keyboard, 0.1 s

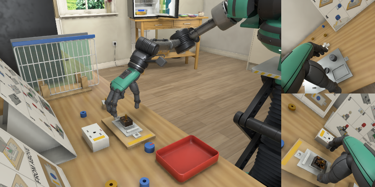R -57 335 624, 1 100 0, -84 1 -55, 74, tips 15 2 124, 24 91 126, 7 91 126, -10 40 66, -22 39 59. L 318 211 230, 0 100 0, 83 0 56, 96, tips 15 12 123, 21 -106 124, 4 -106 125, -13 -107 122, -28 -104 102. Base. Camera 420, -1 41 91, 100 2 0

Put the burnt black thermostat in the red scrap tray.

R> d1
